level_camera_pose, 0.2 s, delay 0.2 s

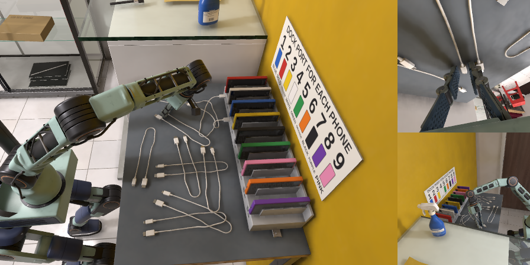R -90 777 706, -38 88 27, -58 0 -82, 22. Base. Camera 802, 3 79 61, 100 -4 0
R478694426462588527442500418022 B500500500

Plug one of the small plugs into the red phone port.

R477694426462588527442500418001
